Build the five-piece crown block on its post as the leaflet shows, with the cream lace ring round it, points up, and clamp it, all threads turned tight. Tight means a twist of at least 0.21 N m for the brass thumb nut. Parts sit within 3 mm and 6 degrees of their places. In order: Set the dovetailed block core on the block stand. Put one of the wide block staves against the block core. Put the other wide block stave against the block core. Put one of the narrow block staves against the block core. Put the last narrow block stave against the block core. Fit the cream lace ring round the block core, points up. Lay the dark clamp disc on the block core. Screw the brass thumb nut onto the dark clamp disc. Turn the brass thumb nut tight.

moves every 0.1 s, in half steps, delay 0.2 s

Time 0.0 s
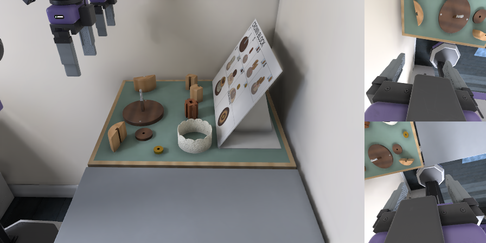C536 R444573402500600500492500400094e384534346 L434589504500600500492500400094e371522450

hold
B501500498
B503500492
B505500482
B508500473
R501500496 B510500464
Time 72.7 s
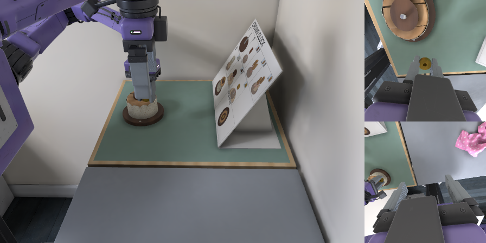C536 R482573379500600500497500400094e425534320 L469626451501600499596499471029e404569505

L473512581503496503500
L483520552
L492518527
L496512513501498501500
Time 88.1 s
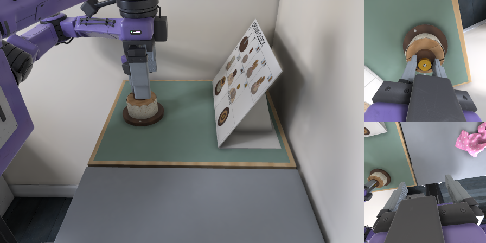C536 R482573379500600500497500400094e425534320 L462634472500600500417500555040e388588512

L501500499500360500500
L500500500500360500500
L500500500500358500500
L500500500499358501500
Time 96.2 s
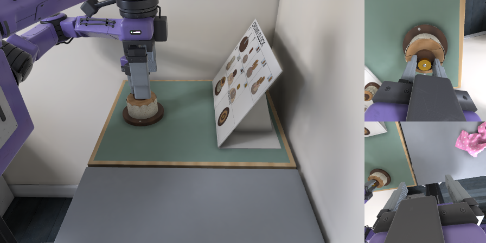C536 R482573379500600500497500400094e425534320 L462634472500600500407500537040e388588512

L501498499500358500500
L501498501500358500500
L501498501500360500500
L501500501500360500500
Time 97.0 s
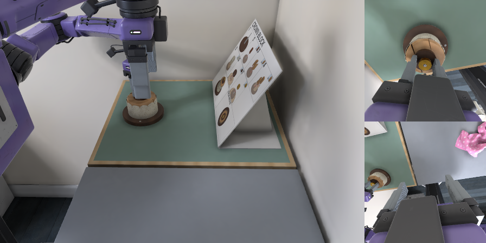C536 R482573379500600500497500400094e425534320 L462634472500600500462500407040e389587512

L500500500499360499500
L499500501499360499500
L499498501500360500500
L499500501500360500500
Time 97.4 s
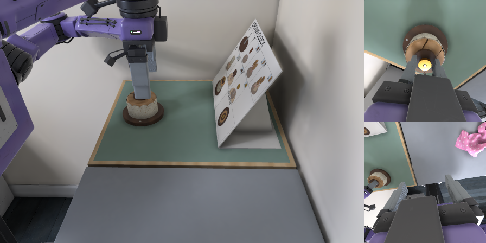C536 R482573379500600500497500400094e425534320 L462634472500600500539500408040e388588512

L500500500500370500500
L500500500500392500500
L500500500500422500500
hold
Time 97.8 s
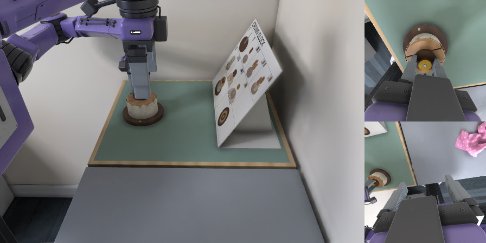C536 R482573379500600500497500400094e425534320 L462634473500600500592500460040e388588512

L499500499500480500500
hold
hold
hold
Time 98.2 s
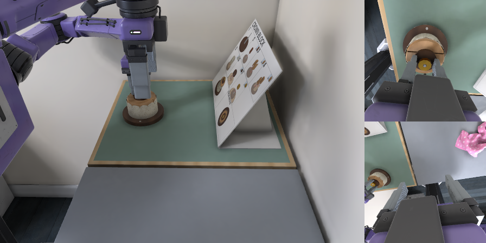C536 R482573379500600500497500400094e425534320 L462634473500600500599500485040e388588512

L500500500500500500476
hold
hold
hold
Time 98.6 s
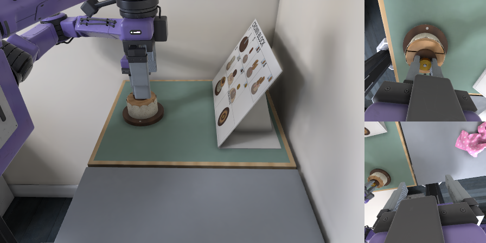C536 R482573379500600500497500400094e425534320 L462634472500600500599500485027e388588512

L500500500500512500500
L500500500500534500500
L500500500500564500500
L500500500500598500500
L500500500500620500500
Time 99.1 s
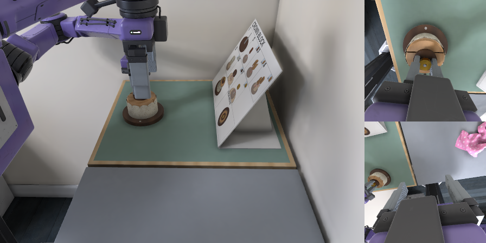C536 R482573379500600500497500400094e425534320 L462634472500600500597500476027e388588512

L500500500500634500500
L500500500500638500500
L500500500500640500500
L500500500500640500500
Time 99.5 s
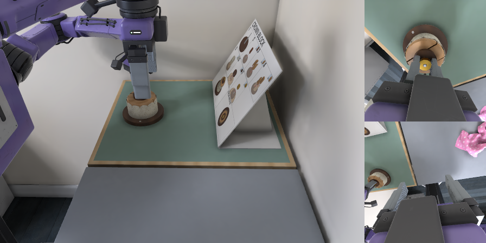C536 R482573379500600500497500400094e425534320 L462634472500600500562500422027e388588512

L500500500500642500500
L500500500500642500500
L499500499500642500500
L499500499500640500500
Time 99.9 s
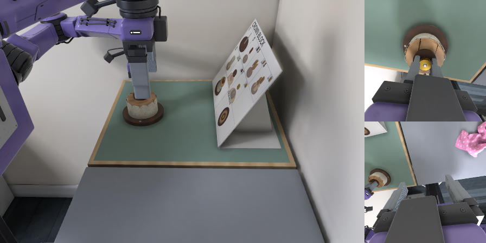C536 R482573379500600500497500400094e425534320 L462634472500600500489500401027e388588512

L499500499500640500500
L499500499500640500500
L499500499500640500500
L499500499500640500500
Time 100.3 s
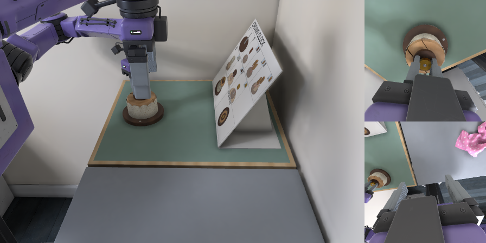C536 R482573379500600500497500400094e425534320 L462634472500600500429500430027e388588512

L499500499500642500500
L499500499500642500500
L497500500500642500500
L497500500500640500500
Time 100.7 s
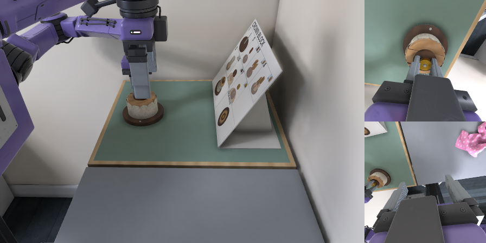C536 R482573379500600500497500400094e425534320 L462634472500600500401500511027e388588512

L497500500500640500500
L497500500500640500500
L497500500500642500500
L497500500500642500500
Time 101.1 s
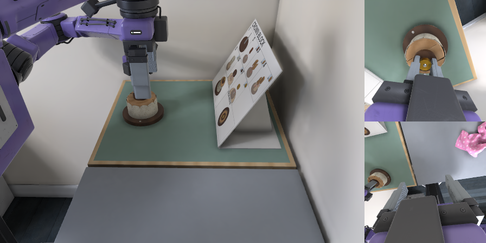C536 R482573379500600500497500400094e425534320 L462634472500600500437500578027e388588512

L499500501500642500500
L499500501500640500500
L499500501500640500500
L499500501500628500500
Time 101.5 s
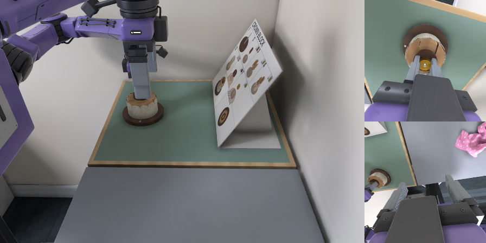C536 R482573379500600500497500400094e425534320 L462634472500600500501500600027e388588512

L499500501500608500500
L499500501500578500500
hold
L499500501500520500500
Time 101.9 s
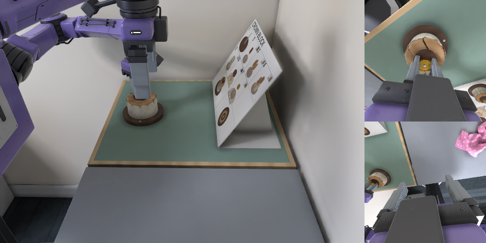C536 R482573379500600500497500400094e425534320 L462635472500600500571500570027e388588512

hold
hold
hold
L499500501500498500513
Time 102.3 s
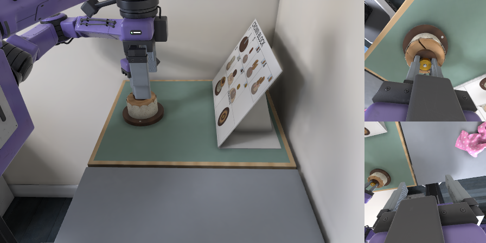C536 R482573379500600500497500400094e425534320 L462635472500600500580500560027e388588512

hold
hold
hold
L501500499500496500500
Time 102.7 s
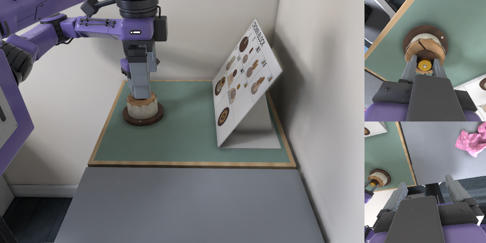C536 R482573379500600500497500400094e425534320 L462635473500600500580500560040e388588512

L501500499500478500500
L499500499500454500500
L499500499500420500500
L499500499500390500500
L500500500500372500500
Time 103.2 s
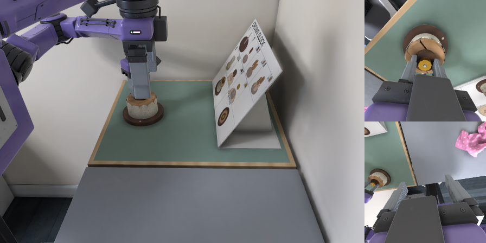C536 R482573379500600500497500400094e425534320 L462635473500600500576500565040e388588512

L500500500500362500500
L500500500500360500500
L499500499500360500500
L500500497500360500500
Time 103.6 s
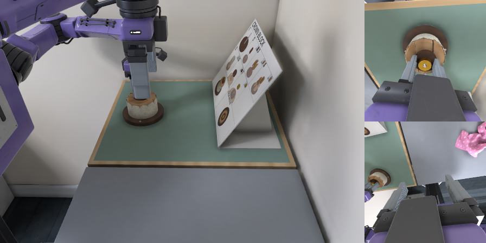C536 R482573379500600500497500400094e425534320 L462635472500600500518500598040e388588512

L500500497500360500500
L501500499500358500500
L501500499500358500500
L501500499500358500500
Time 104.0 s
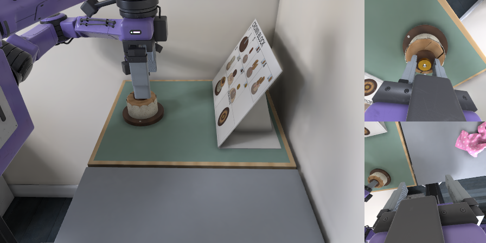C536 R482573379500600500497500400094e425534320 L462635472500600500443500582040e388588512

L500500500500360500500
L500500500500360500500
L500500500500360500500
L501500499500358500500
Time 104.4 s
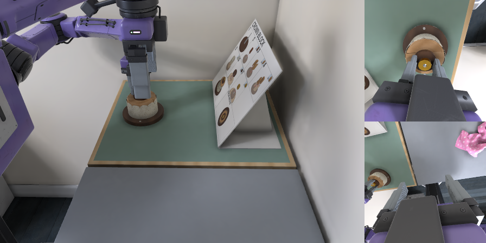C536 R482573379500600500497500400094e425534320 L462635472500600500402500518040e388588512

L501500499500358500500
L501500501500358500500
L501500501499362501500
L501500501499382501500
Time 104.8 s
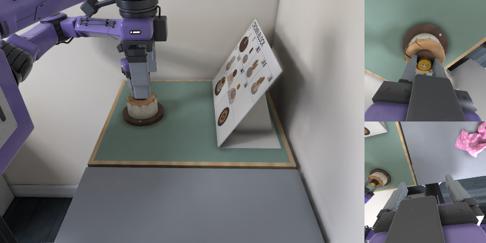C536 R482573379500600500497500400094e425534320 L462635472500600500418500443040e388588512

L500500500500406500500
L500500500500442500500
L500500500500470500500
hold
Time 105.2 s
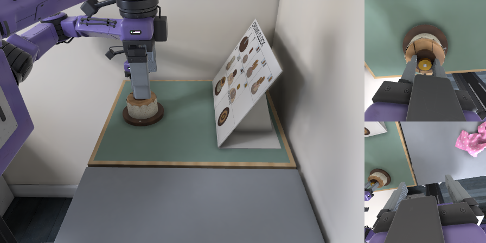C536 R482573379500600500497500400094e425534320 L462635472500600500473500404040e388587512

hold
hold
L500500500500500500476
hold
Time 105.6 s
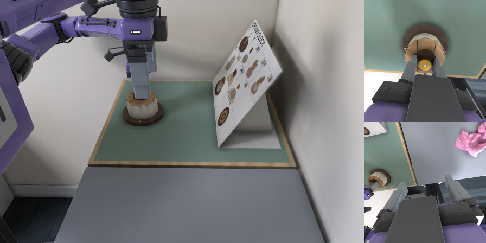C536 R482573379500600500497500400094e425534320 L462635472500600500486500401040e388587512

hold
hold
L500500500500504500500
L500500500500522500500
L499500499500548500500
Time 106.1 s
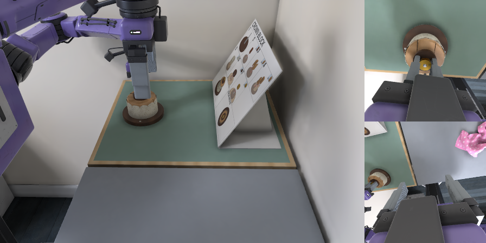C536 R482573379500600500497500400094e425534320 L462635472500600500486500401027e388587512

L499500499500586500500
L499500499500616500500
L499500499500636500500
L499500499500644500500
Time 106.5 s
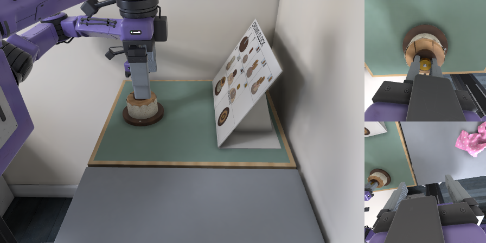C536 R482573379500600500497500400094e425534320 L462635472500600500465500406027e388587512

L499500499500648500500
L499500499500648500500
L499500499500648500500
L497500500500648500500
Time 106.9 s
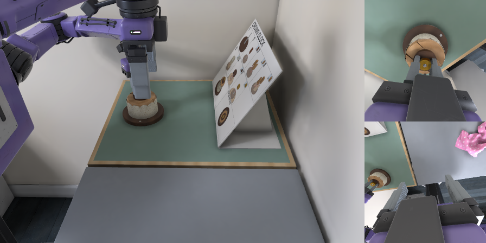C536 R482573379500600500497500400094e425534320 L462635472500600500409500458027e388587512

L497500500500650500500
L497500500500650500500
L497500500500650500500
L499500501500648500500
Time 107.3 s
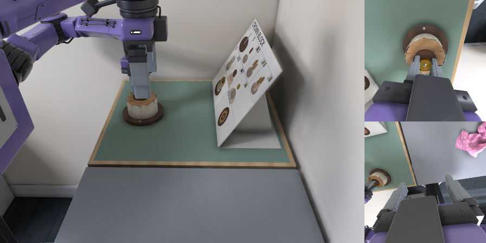C536 R482573379500600500497500400094e425534320 L462635472500600500407500538027e388588512

L499500501500648500500
L499500501500646500500
L499500501500630500500
L500500500500610500500
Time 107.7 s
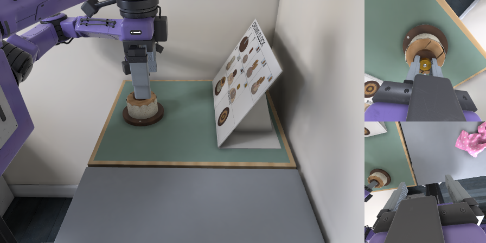C536 R482573379500600500497500400094e425534320 L462635472500600500465500594027e388588512

L500500500500586500500
L500500500500564500500
L500500500500540500500
L500500500500522500500
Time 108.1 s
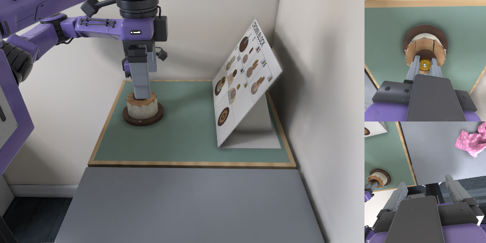C536 R482573379500600500497500400094e425534320 L462635472500600500529500596027e388588512

hold
hold
hold
hold
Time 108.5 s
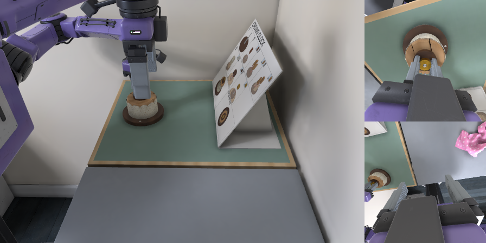C536 R482573379500600500497500400094e425534320 L462635472500600500545500590027e388588512

hold
L500500500500502500513
hold
hold
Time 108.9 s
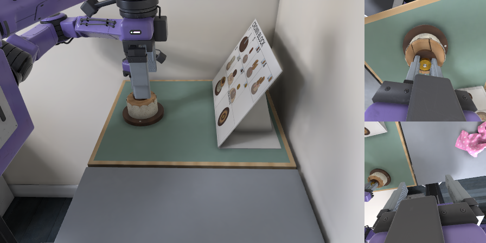C536 R482573379500600500497500400094e425534320 L462635472500600500545500589028e388588512

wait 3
L499484499
L499466499
L500436500
L500414500
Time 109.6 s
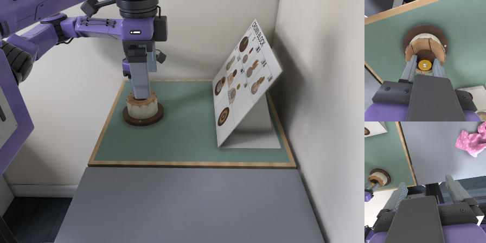C536 R482573379500600500497500400094e425534320 L462635472500600500546500589040e388588512

L500400500
L499398499
L499414499
L500436500500500500500
